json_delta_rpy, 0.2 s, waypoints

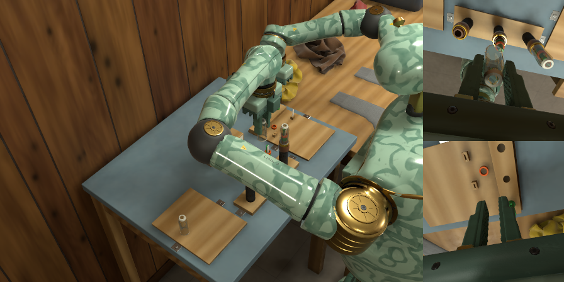R 558 -242 125, -1 1 -100, 100 -1 -1, 15. L 428 11 240, 0 1 -100, -1 -100 -1, 26. Base. Camera -116 784 1097, 50 -52 -69, -77 -63 -8

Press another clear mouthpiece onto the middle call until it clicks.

{"right": {"position": {"x": 18.3, "y": -39.4, "z": -24.8}}, "left": {"position": {"x": -6.9, "y": -13.7, "z": -10.2}, "rotation": {"roll": -0.3, "pitch": 0.1, "yaw": 0.1}, "grip": 0.00}, "base": {"forward": 0.0, "left": 0.1, "turn_left": 0.0}}
